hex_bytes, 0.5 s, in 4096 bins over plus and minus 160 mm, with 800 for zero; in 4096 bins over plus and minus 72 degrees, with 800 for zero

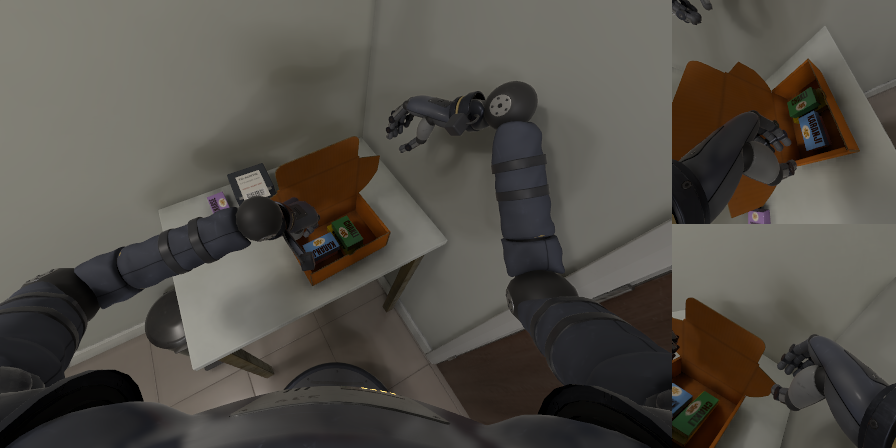R 137 422 490, -35 93 11, -57 -30 77, 24, tips 15 27 124, 21 66 125, 4 66 125, -12 67 122, -27 69 109. L -88 580 338, -23 97 10, -68 -9 -72, 23, tips 15 -28 124, 22 -66 125, 4 -66 125, -13 -67 122, -28 -69 109. Base. Head 2 57. Camera 739, 0 84 54, 100 0 0

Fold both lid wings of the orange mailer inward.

79192498B942819841BFA8008008008008008008008008008008008008008008005EC9F26DA8FB66DB8BBF9800800800800800800800800800800800800800800800800800800800800
